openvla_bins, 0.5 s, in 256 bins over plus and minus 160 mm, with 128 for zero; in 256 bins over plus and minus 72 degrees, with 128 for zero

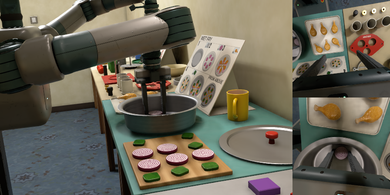R 34 53 1315, 8 97 23, 98 -12 17, 55. L 36 -218 1599, 7 97 24, -20 -22 96, 128. Base. Camera 391, -7 -97 -24

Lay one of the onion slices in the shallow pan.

128 129 128 129 128 128 104 128 128 128 128 128 128 255 128 128 128
